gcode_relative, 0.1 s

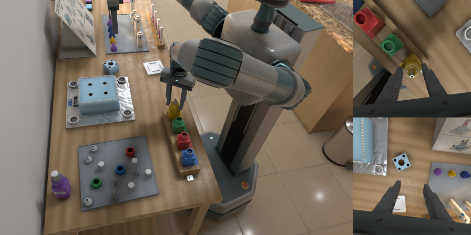R 458 -498 1068, 0 0 -100, -26 -96 0, 56. L 364 -26 963, 0 0 -100, 67 -74 0, 47. Base. Camera 768 632 1767, -35 -55 -75, -89 45 9

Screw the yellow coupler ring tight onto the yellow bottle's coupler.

T2 G91 G1 X-0.2 Y-0.5 Z0.1 A0.0 B0.0 C0.1 S47.0
